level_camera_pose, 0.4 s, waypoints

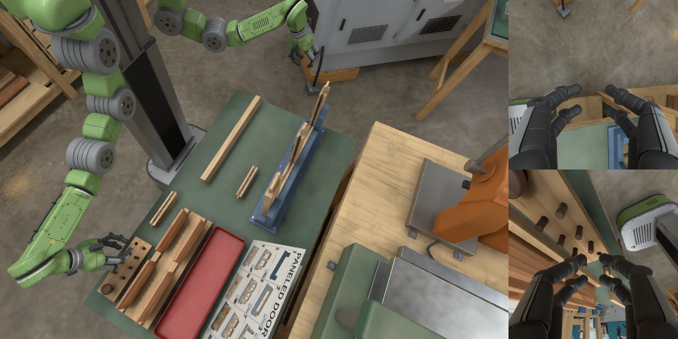R -421 894 128, 41 87 29, -57 -1 82, 18, tips 18 -17 147, 18 17 146, -18 17 147, -18 -17 147. L 224 802 884, 34 94 10, 82 -25 -51, 34, tips 19 25 146, 18 -25 146, -18 -26 147, -18 25 147. Base. Camera 972, 1 91 42, 100 -1 0
R395724282541587529443499582018t500500500i500500500m500500500r500500500 L556700471534594510582475449034t500500500i500500500m500500500r500500500 B500500500

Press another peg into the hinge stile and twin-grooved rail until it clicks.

Rt500500499
